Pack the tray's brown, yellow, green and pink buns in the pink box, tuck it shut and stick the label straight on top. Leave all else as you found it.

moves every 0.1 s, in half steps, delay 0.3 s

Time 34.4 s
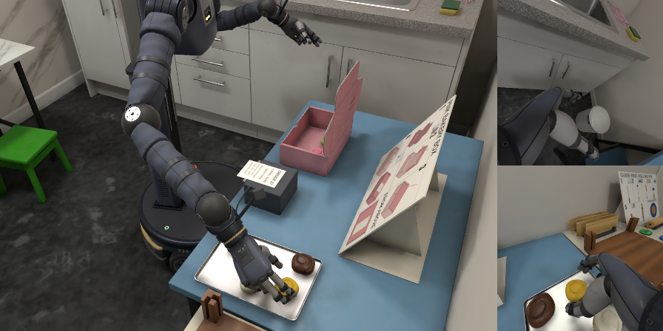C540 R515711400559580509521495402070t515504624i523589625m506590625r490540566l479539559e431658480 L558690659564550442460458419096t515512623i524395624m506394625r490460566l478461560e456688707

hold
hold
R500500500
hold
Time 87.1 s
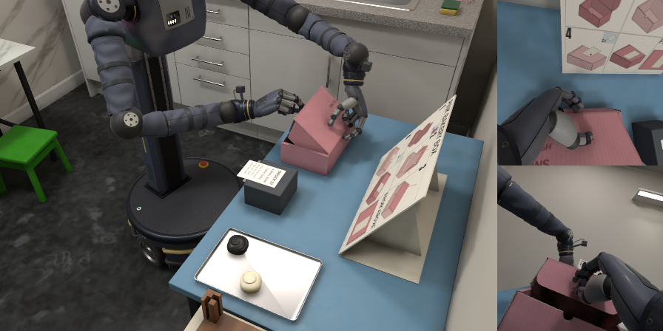C540 R534691543591542501541412478002t515538625i524555626m506554625r490540566l479539559e412678509 L564699525435564458425438522049t516486625i524422626m506422625r490460566l478461559e540654624

R503512499 L496514500499500488500
R503506497 Lt494493499
hold
Lt495493499
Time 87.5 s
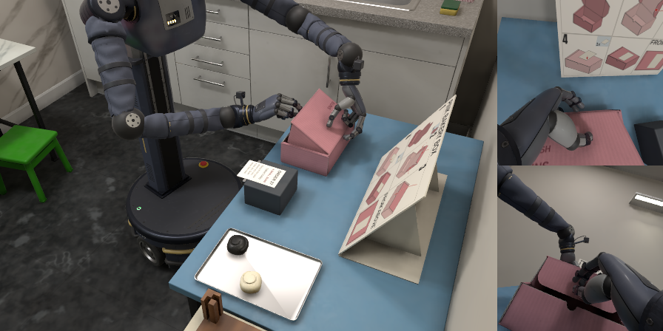C540 R534695543592540498538410479003t515538625i524555626m506556626r490540566l479539559e412680512 L563699525441569457419447526050t515487624i524422626m506422625r490460566l478461559e540655627

Lt495492499
Rm501506502
R505502498 L497514501501502494500e503500508
R503506499 L497514501498502490500t495491500
R497508503 L497516503496500485500
R489508506m500506502 L495518502494500480500
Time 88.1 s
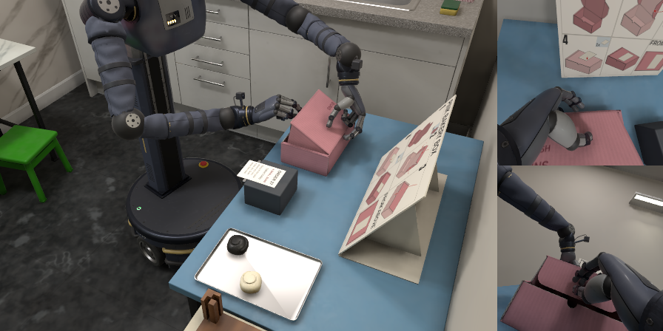C540 R533696544592540498538410478003t515538625i524555626m506557626r490540566l479539559e412680512 L563699525442569457419448526050t515486624i524422626m506422625r490460566l478461559e541655628

R477502507 L492518503493502475500
R466494507m500505502 L492518503492502473500t495491499
R456484500m500498500 L493512501492502473500
R449476493m500495498e458486477 L495512502493500477500
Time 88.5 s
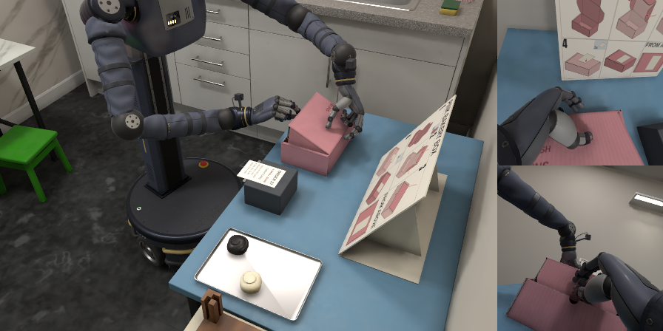C540 R532697545592540498538410479003t515538625i524555626m507557626r490540566l479539559e411681512 L563699525448572455415457529049t515486625i524422626m506422625r490460566l478461559e541656631

R453472484m500495498e457480473 L499510502493500482500t497495498
R461470479e461480474 L502512501496500485500
R474476480e471484481 L502512501496500489500t498496499
R485484485m500499500e484488486 L502510501497500492500t498496499
